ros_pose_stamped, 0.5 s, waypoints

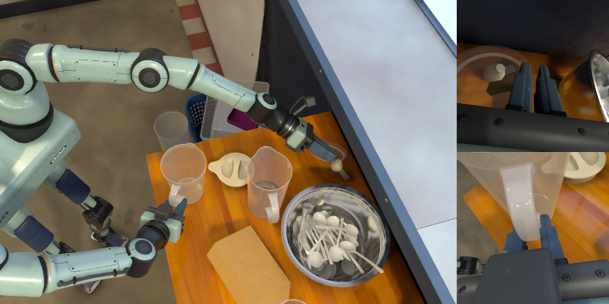R 428 134 69, -16 83 -54, 98 20 2, 22. L 715 447 88, 93 3 -37, 24 -82 53, 11. Camera 770 -187 1101, -25 43 -86, 87 49 -1
right_pose: {position: {x: 0.4281, y: 0.1339, z: 0.0685}, orientation: {x: -0.552, y: -0.682, z: -0.310, w: 0.366}}
right_gripper: {position: 0.0216}
left_pose: {position: {x: 0.7148, y: 0.4473, z: 0.0881}, orientation: {x: 0.787, y: 0.258, z: 0.538, w: 0.157}}
left_gripper: {position: 0.0111}

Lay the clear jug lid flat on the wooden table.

right_pose: {position: {x: 0.4283, y: 0.1340, z: 0.0691}, orientation: {x: -0.552, y: -0.682, z: -0.310, w: 0.367}}
right_gripper: {position: 0.0000}
left_pose: {position: {x: 0.7182, y: 0.4294, z: 0.0823}, orientation: {x: 0.799, y: 0.255, z: 0.519, w: 0.165}}
left_gripper: {position: 0.0000}
